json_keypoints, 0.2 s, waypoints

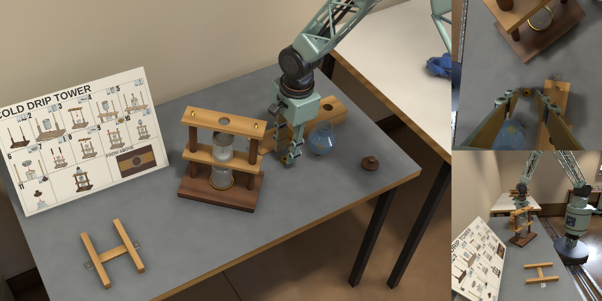R 728 -168 54, 0 0 -100, 89 -46 0, 45. Base. Camera 300 893 1275, 35 -58 -74, -84 -54 3
{"arm": {"points": [727.5, -167.7, 173.7, 698.7, -152.8, 53.6, 756.6, -182.6, 53.7]}, "base": [0.0, 0.0, 0.000]}

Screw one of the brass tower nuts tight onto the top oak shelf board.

{"arm": {"points": [727.0, -167.6, 172.8, 698.6, -152.9, 52.6, 756.5, -182.8, 53.0]}, "base": [-0.1, -0.3, 0.000]}
